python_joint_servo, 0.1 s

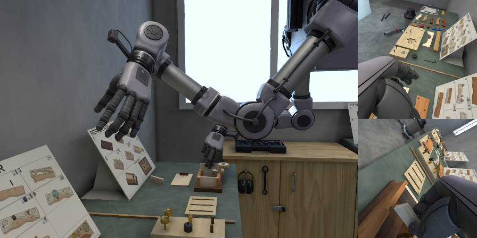R joints -11 14 112 54 -76 -94, 386 -216 85, 39 6 -92, -1 100 6, 2, tips 14 38 124, 21 54 126, 5 55 125, -12 43 55, -28 40 51. L joints 33 5 94 -35 -108 118, 572 420 366, 63 13 -77, 49 -84 25, 96, tips 15 12 123, 26 -105 124, 5 -106 125, -16 -106 122, -40 -102 103. Torso joints 668. Base. Camera 315 1000 439, 16 -98 -13, -99 -16 -2
right.servo_j([-0.195, 0.247, 1.954, 0.937, -1.332, -1.636])
right.gripper.move(0.002)
right.move_thumb(0.014, 0.038, 0.124)
right.move_index(0.021, 0.054, 0.126)
right.move_middle(0.005, 0.055, 0.125)
right.move_ring(-0.012, 0.043, 0.055)
right.move_little(-0.028, 0.040, 0.051)
left.servo_j([0.574, 0.079, 1.649, -0.613, -1.879, 2.067])
left.gripper.move(0.096)
left.move_thumb(0.015, 0.012, 0.123)
left.move_index(0.026, -0.105, 0.124)
left.move_middle(0.005, -0.106, 0.125)
left.move_ring(-0.016, -0.106, 0.122)
left.move_little(-0.040, -0.102, 0.103)
torso.move(0.668)
base.move(0.000, 0.000, 0.000)

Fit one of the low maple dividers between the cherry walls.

right.servo_j([-0.202, 0.249, 1.953, 0.943, -1.315, -1.650])
right.gripper.move(0.000)
right.move_thumb(0.019, 0.068, 0.110)
right.move_index(0.020, 0.036, 0.118)
right.move_middle(0.005, 0.040, 0.117)
right.move_little(-0.027, 0.040, 0.050)
